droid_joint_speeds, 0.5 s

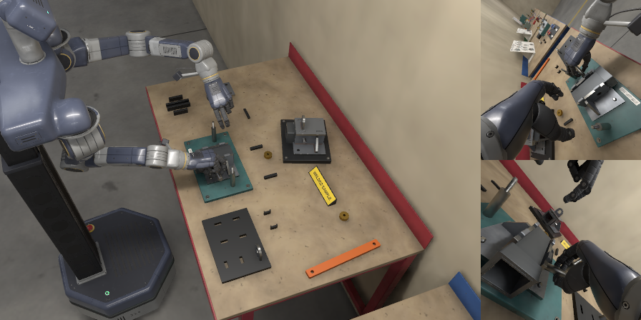R joints 78 -35 -55 122 2 -42 -46, 457 -240 66, 41 -22 -89, 91 -1 42, 11, tips 14 32 124, 24 58 125, 6 58 125, -10 43 55, -22 42 51. L joints 7 77 -69 67 87 -68 -47, 537 -99 178, 21 -3 -98, 11 99 0, 73, tips 15 -3 124, 24 -91 125, 6 -91 126, -10 -40 66, -21 -39 60. Torso joints 581. Base. Camera 141 -1102 1197, 28 59 -76, 90 -43 0

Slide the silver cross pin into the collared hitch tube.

[0.06, 0.12, 0.16, -0.06, 0.50, -0.21, 0.05, 1.00, 0.000, 0.000, 0.000, 0.000, 0.000, 0.000, 0.000, 0.000, 0.000, 0.000, 0.000, 0.000, 0.000, 0.000, 0.000, 0.00, 0.00, 0.00, 0.00, 0.00, 0.00, 0.00, 0.24, 0.000, 0.000, 0.000, 0.000, 0.000, 0.000, 0.000, 0.000, 0.000, 0.000, 0.000, 0.000, 0.000, 0.000, 0.000, 0.000, 0.000, 0.000, 0.000]
